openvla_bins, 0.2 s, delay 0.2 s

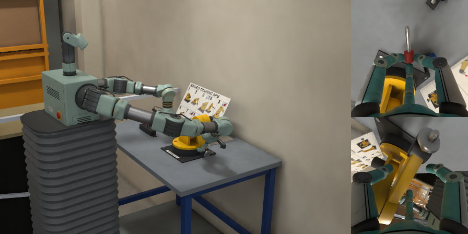R 128 122 2381, -44 33 84, -84 17 -51, 80, tips 0 -48 147, 42 24 147, -42 24 147. L -47 82 2689, -1 94 33, -9 -33 94, 18, tips 0 18 146, 16 -10 147, -12 -7 145. Base. Camera 1059, 1 -94 -34

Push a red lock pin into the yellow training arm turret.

128 128 128 128 128 128 143 128 128 128 128 128 128 128 128 128 122 127 129 128 149 135 5 128 128 128 128 128 128 128 128 128 128 128 128
